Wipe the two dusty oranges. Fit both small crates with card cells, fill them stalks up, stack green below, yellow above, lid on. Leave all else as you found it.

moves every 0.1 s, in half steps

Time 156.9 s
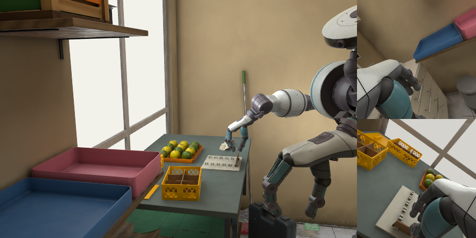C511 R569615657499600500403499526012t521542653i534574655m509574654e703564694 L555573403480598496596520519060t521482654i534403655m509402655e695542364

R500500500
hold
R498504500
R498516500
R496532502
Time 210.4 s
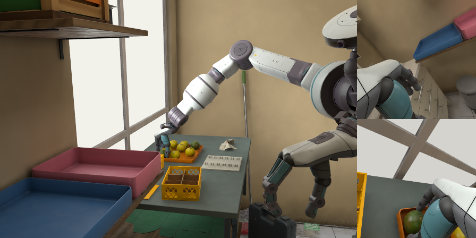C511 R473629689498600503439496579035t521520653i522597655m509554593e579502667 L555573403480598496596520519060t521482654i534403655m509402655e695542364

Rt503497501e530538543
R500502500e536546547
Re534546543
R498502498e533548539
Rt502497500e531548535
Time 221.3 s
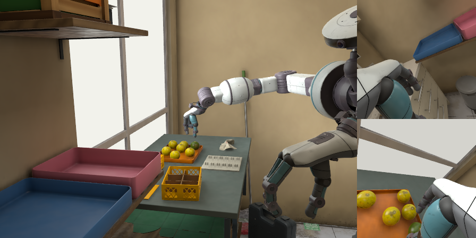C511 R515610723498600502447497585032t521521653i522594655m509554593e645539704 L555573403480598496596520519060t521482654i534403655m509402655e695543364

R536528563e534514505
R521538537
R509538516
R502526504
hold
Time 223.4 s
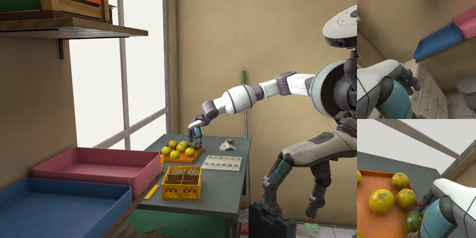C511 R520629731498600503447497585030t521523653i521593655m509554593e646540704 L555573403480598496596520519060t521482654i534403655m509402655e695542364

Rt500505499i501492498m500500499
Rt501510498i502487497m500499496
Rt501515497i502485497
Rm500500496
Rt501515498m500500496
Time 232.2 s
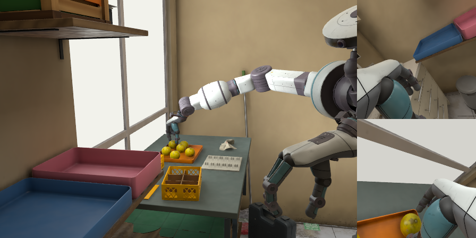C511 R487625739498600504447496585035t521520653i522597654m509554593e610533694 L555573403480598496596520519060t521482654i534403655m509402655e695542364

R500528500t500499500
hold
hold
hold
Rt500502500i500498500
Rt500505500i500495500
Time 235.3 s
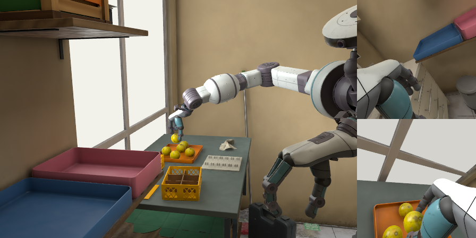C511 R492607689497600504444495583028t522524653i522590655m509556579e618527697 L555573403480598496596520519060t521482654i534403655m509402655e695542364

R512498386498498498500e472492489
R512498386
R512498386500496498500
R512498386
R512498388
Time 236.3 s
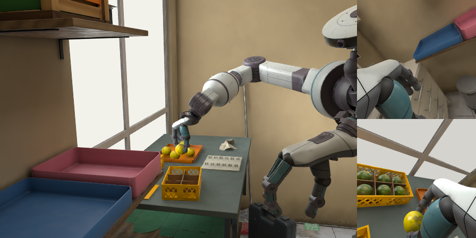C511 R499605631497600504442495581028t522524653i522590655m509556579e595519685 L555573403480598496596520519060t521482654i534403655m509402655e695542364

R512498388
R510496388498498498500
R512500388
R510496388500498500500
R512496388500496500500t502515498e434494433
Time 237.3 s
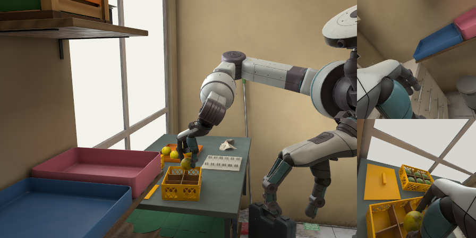C511 R505605574497600503439496579028t522524654i522590655m509556579e562513651 L555573403480598496596520519060t521482654i534403655m509402655e695542364

R504526450500498500500e470516459
R503534478
R500520496
R502510500498500500500
hold
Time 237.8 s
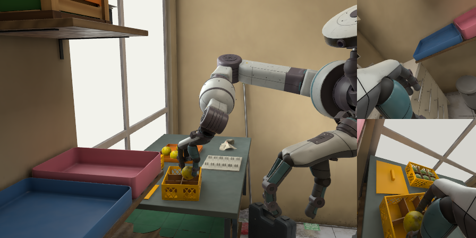C511 R506610567497600503438496579028t522524654i522590655m509556579e558516645 L555573403480598496596520519060t521482654i534403655m509402655e695542364

hold
R500514498t500513497i501488498
R502528496t500512498i501490499
R502536498t500511498i501491499
R500532498t500510499
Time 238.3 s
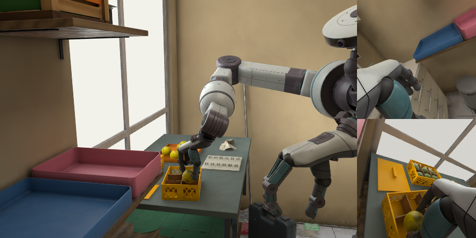C511 R506614567497600503438496579028t522525653i522591655m509556579e557519644 L555573403480598496596520519060t521482654i534403655m509402655e695542364

R500528500t501509498i501491498
R502524498t501509499
R502516500t501508499i501492499
R500510500
hold
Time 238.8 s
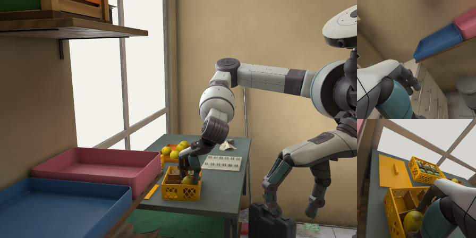C511 R506620567497600503438496579029t522524653i522591655m509556579e556521643 L555573403480598496596520519060t521482654i534403655m509402655e695542364

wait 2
Rt500504499i500496499
Rt500501500i500499500
Rt500499500i500501500
hold
Rt500499500i500501500
Rt500499500i500501500
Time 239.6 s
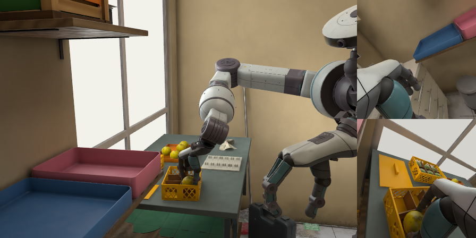C511 R506621567497600503438496579032t522522653i522593655m509556579e556521643 L555573403480598496596520519060t521482654i534403655m509402655e695542364

Rt500498500i500502500
Rm500499503
hold
R500498500
R500484500
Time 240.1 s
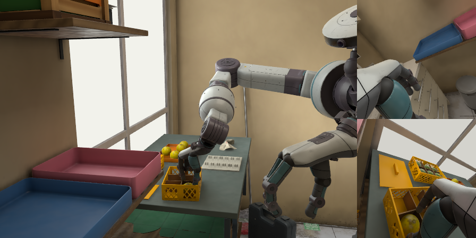C511 R506620567497600503438496579034t522521653i522595655m509555582e556521643 L555573403480598496596520519060t521482654i534403655m509402655e695542364

R500458502502500500500e506480506
R497436518m500500502e519472525
R494430548t500501500m500499506
R489446578i500499500m500500507
R488476600498502498500m500500507
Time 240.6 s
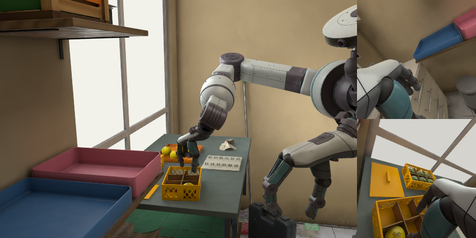C511 R505607575497600504438495579033t522521653i522595655m509554587e562514652 L555573403480598496596520519060t521482654i534403655m509402655e695542364

R486496610t499500500m500500505e563504582
R486502612t499500500e563510576
R486504612m500500502e563512570
R486500610e566508567
R488504612e566512563
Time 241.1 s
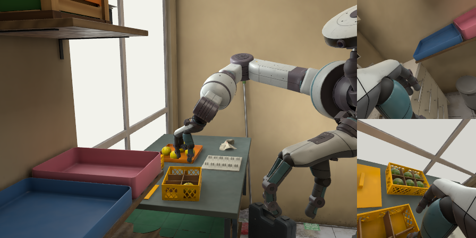C511 R501607601498600503439496579032t521521653i522594655m509554592e579516671 L555573403480598496596520519060t521482654i534403655m509402655e695543364

R486502610e566514559
R484504611e566514555
R486506612e564522550
R486500610
R486502612
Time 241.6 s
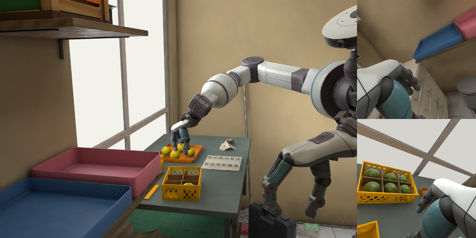C511 R497607632498600503439497579032t521521653i522594655m509554592e596520685 L555573403480598496596520519060t521482654i534403655m509402655e695542364

R486504612
R486502612500502500500
R484502609
R484504609e543518524
R486504610e541520522
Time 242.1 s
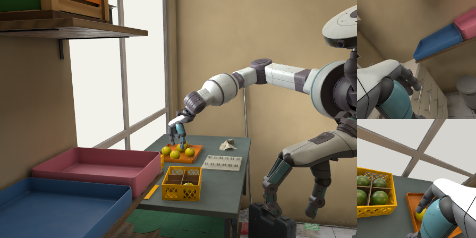C511 R494608658499600503439497579032t521521653i522594655m509554592e608523693 L555573403480598496596520519060t521482654i534403655m509402655e695542364

R488504612e537522519
R486508602
R489522586
R492534558
R497540530
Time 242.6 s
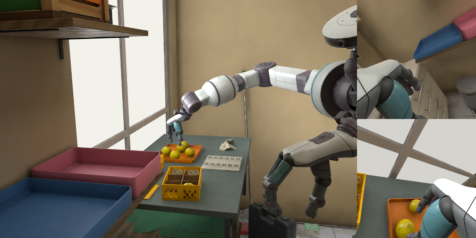C511 R491612685499600503439497579032t521521653i522594655m509554593e614527696 L555573403480598496596520519060t521482654i534403655m509402655e695542364

R500532510
R500516500
hold
hold
hold
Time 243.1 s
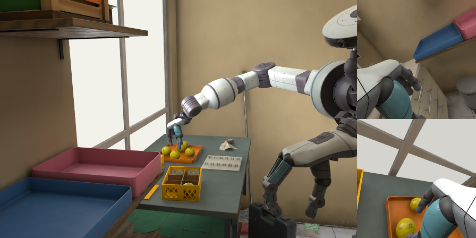C511 R490616686498600503439497579032t521521653i522594655m509554593e614528696 L555573403480598496596520519060t521482654i534403655m509402655e695542364

R500518500t500498500i500502500
R500536500
R500548500
R500548500
R500540500
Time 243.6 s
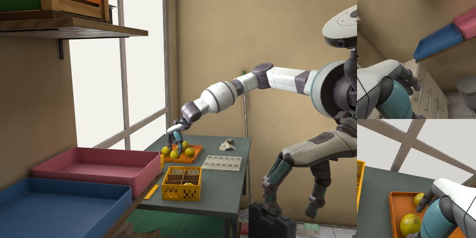C511 R490625686498600503439497579035t521520653i522596655m509554593e611529695 L555573403480598496596520519060t521482654i534403655m509402655e695542364

R500530500
R500514500
hold
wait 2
Rt500502500i500497500
Rt500506500i500494500
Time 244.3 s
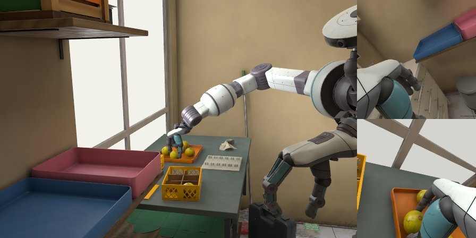C511 R490629686498600503439496579035t521520653i522596655m509554593e610530694 L555573403480598496596520519060t521482654i534403655m509402655e695542364

hold
Rt500501500i500498500
Rt501505499i501493499m500500499
Rt501510498i502488498m500500496
R500502500t501515498i502485497
Rm500500496
R500502500t501515498i502485498m500500496
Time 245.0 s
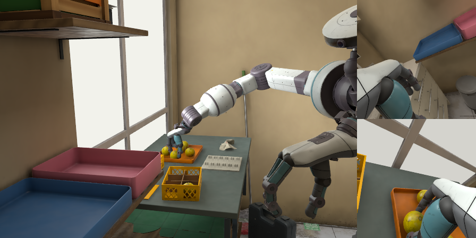C511 R490629686498600503439496579028t522524653i522591654m509555588e610530694 L555573403480598496596520519060t521482654i534403655m509402655e695542364

Rm500500496
R500496500m500500496
R500472500
R498442498i502486497m500500496
R498410488e522488509
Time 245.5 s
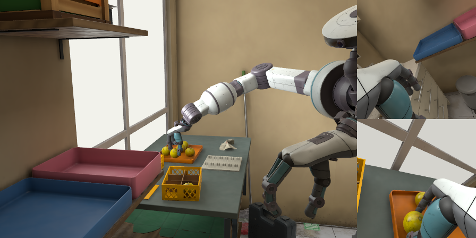C511 R490626686498600503439497580028t522524653i522590655m509555583e612529695 L555573403480598496596520519060t521482654i534403655m509402655e695542364

R501400472m500500496e520486507
R502422440e504484500
R503452410
R502480390
R500490384
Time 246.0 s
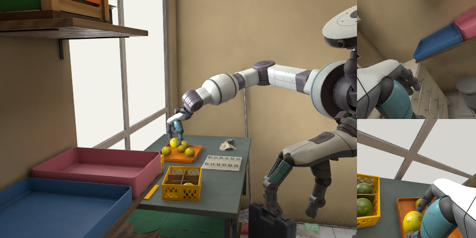C511 R491607669498600503439496580028t522524653i522590655m509555579e611524694 L555573403480598496596520519060t521482654i534403655m509402655e695543364

R502496382
R504496382e445486470
R506496384
R506496384
R502494384498498500500
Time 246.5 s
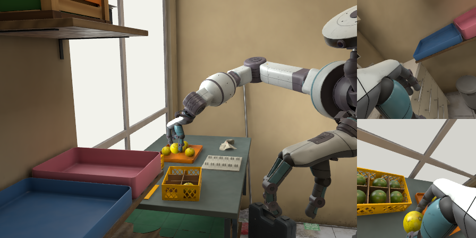C511 R492606639498600503440496580028t522524653i522590655m509555579e596520686 L555573403480598496596520519060t521482654i534403655m509402655e695543364

R502494384e438482454
R504496386e436486450
R504496388e434490445
R504502398
R503512416
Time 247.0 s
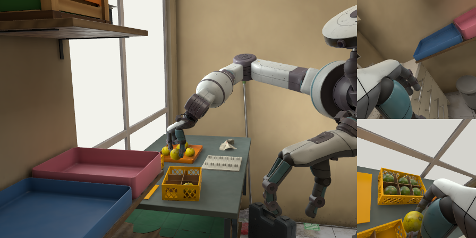C511 R493605612497600503439496579028t522524653i522590655m509555579e580516673 L555573403480598496596520519060t521482654i534403655m509402655e695542364

R502526446
R499530474
R500524494
hold
hold
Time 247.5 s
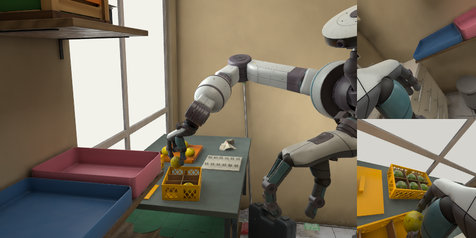C511 R493611603498600502439497579028t522524653i522590655m509555579e574517667 L555573403480598496596520519060t521482654i534403655m509402655e695542364

R502500500
hold
R500500500
R500506500t500512498i501488498m500501500
R500520496t500511498i501490498
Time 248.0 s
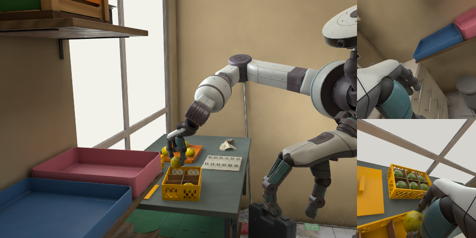C511 R493611603498600502439497579028t522524653i522590655m509555579e574517667 L555573403480598496596520519060t521482654i534403655m509402655e695542364

R500532496500498500500t500510498i501491498
R500536496i501491499
R500532500t501509499i501491499
R500526502i501491499e494518498
R498516502t500508499
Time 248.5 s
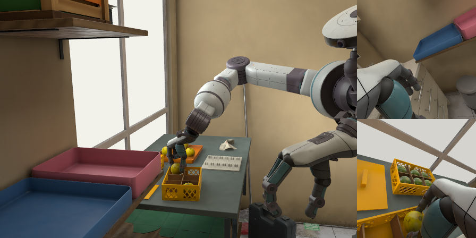C511 R493619602498600502438497579029t522524653i522591655m509556579e572520666 L555573403480598496596520519060t521482654i534403655m509402655e695542364

R500510502i501492499
hold
R500500500
hold
hold
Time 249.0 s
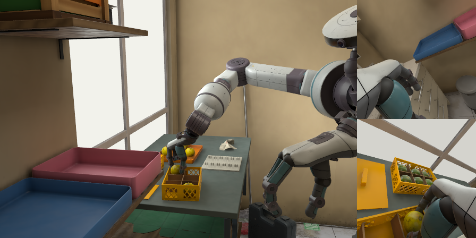C511 R493620602498600502438497579029t521524653i522591655m509556579e572521666 L555573403480598496596520519060t521482654i534403655m509402655e695542364

R500500500t500507499i501493499
Rt500503500i500497500
Rt500499500i500501500
R500498500
Rt500499500
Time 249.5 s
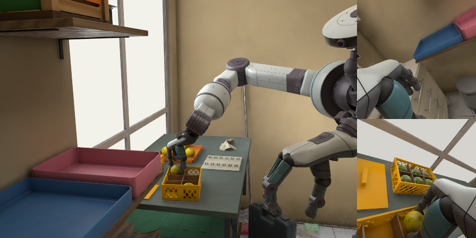C511 R493620602498600502438497579032t521522653i522593655m509556579e572521666 L555573403480598496596520519060t521482654i534403655m509402655e695542364

Rt500499500i500501500
Rt500498500i500502500
Rt500499500m500499506
Rm500499507
Rm500499507
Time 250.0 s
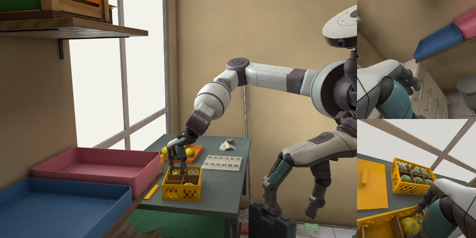C511 R493620602498600502438497579032t521521653i522594655m509554584e572521666 L555573403480598496596520519060t521482654i534403655m509402655e695542364

R500496500
R500476502
R500450504
R503434528500492500500m500500502
R506434558500484500500m500500504
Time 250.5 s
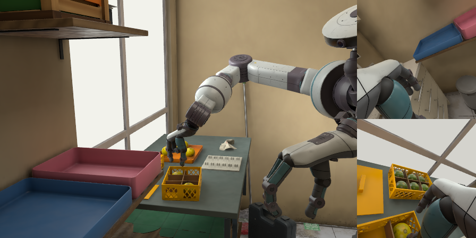C511 R493610606498600502435497576033t521521653i522595655m509554588e576517669 L555573403480598496596520519060t521482654i534403655m509402655e695542364

R509456588500480500500t500501500i500499500m499500504e585500575
R508482604500480500500m499500503
R510502612500482500500m500500502
R508502614500482500500
R510504612500482500500
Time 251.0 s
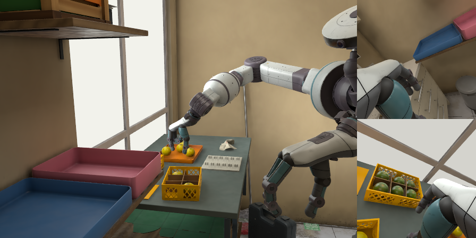C511 R496607633498600502423497564032t521522653i522594655m509554592e599520687 L555573403480598496596520519060t521482654i534403655m509402655e695543364

R510502612500482502500
R510504612500482502500m500500501e592538548
R508502614500482500500e590538541
R508504614500484500500
R508504612500484502500
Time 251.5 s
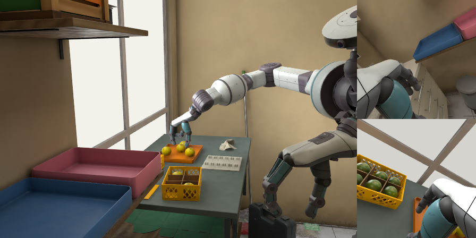C511 R498607662497600502414497551032t521522653i522594655m509554593e621528699 L555573403480598496596520519060t521482654i534403655m509402655e695543364

R510502610500482502500
R510502612500482500500
R510504612500482500500
R508504612500482502500
R508504612500484502500
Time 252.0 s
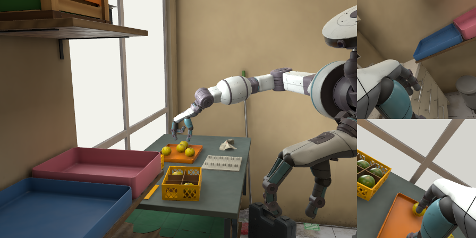C511 R500608691497600502407496536032t521522653i522594655m509554593e637535703 L555573403480598496596520519060t521482654i534403655m509402655e695543364

R508502612500484502500
R510504612500482500500
R510504614500482500500
R508502614500482502500
R508502610502482502500
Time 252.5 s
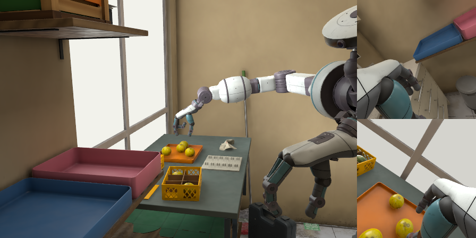C511 R502609720496600500402496522032t521522653i522594655m509554593e643538704 L555573403480598496596520519060t521482654i534403655m509402655e695543364

R506514598502484500500
R505526580502488500500
R504536550502492500500
R503540524
R500528506
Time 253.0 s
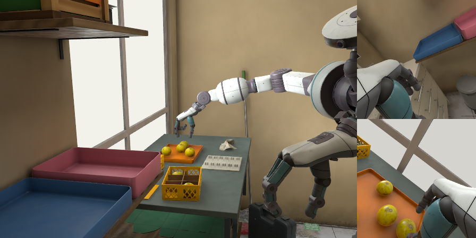C511 R504616735496600501401496514032t521522653i522594655m509554593e638536703 L555573403480598496596520519060t521482654i534403655m509402655e695543364

hold
hold
hold
R500518502498500500500
R500536504t500497500i500503500
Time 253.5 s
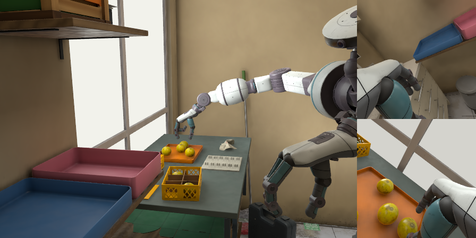C511 R504619735496600501401496514032t521522653i522594655m509554593e637536703 L555573403480598496596520519060t521482654i534403655m509402655e695543364

R500548504
R498544502
R502538500e490508498
R502528500
R502516500
